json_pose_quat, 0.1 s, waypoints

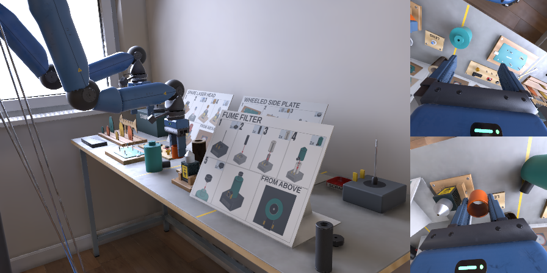R 467 -288 865, 0 -1 -100, 26 97 -1, 41. L 506 -53 990, 0 0 -100, 0 100 0, 94. Base. Camera -409 -1196 1208, 73 65 -23, 65 -76 -5
{"right": {"position": [0.467, -0.288, 0.865], "rotation": [0.002, -0.131, -0.991, 0.003], "gripper": 0.041}, "left": {"position": [0.506, -0.053, 0.990], "rotation": [0.000, 0.000, -1.000, 0.000], "gripper": 0.094}, "base": [0.000, 0.000, 0.000]}

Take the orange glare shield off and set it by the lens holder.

{"right": {"position": [0.473, -0.265, 0.804], "rotation": [-0.002, -0.133, -0.991, 0.000], "gripper": 0.029}, "left": {"position": [0.506, -0.053, 0.991]}}
